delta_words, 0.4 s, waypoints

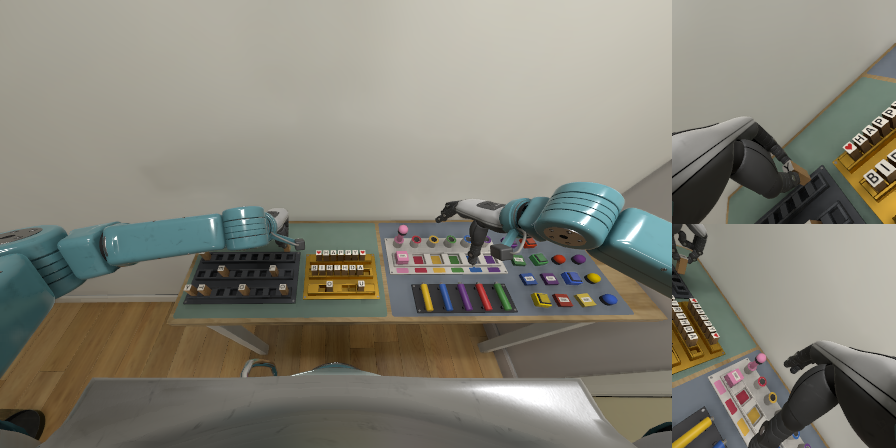R 272 423 283, 1 100 0, -29 0 96, 96, tips 15 -12 123, 21 106 124, 4 106 125. L -136 499 327, 0 100 0, 1 0 -100, 3, tips 15 -33 124, 16 -59 125, 7 -44 69. Base. Head 0 53. Camera 625, 0 80 61, 100 0 0

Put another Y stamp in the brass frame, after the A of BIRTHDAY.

R right 0 L right 98 up 3 near 19 tipaway 0 close 3t501488496i502512496m500500497
